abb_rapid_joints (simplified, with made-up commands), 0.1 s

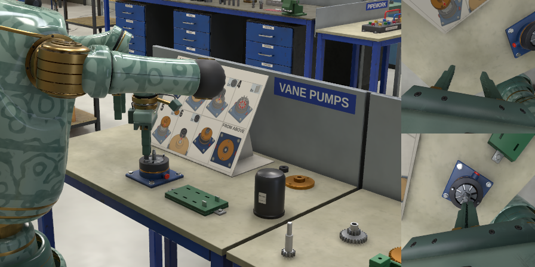R joints 97 10 -99 106 -131 98 -78, 413 18 79, 0 0 -100, -57 -82 0, 2. L joints 74 53 -63 128 121 -127 -99, 428 221 131, 0 0 -100, -55 -84 0, 60. Torso joints 194. Base. Camera -284 -1441 659, 48 82 -31, 86 -51 0
T_ROB_R: MoveAbsJ [96.8,10.1,-99.4,106.3,-131.3,98.4,-77.5], v10, fine, tool0;
T_ROB_R: g_MoveTo 2.4;
T_ROB_L: MoveAbsJ [73.9,53.1,-62.9,127.8,121.4,-127.2,-99.1], v10, fine, tool0;
T_ROB_L: g_MoveTo 59.7;
Set_torso [194.2];
Set_base [0.0,0.0,0.0];

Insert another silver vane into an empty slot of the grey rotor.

T_ROB_R: MoveAbsJ [96.3,10.1,-99.8,105.9,-131.6,97.9,-77.4], v30, fine, tool0;
T_ROB_R: g_MoveTo 0.4;
Set_base [0.0,-0.1,0.0];
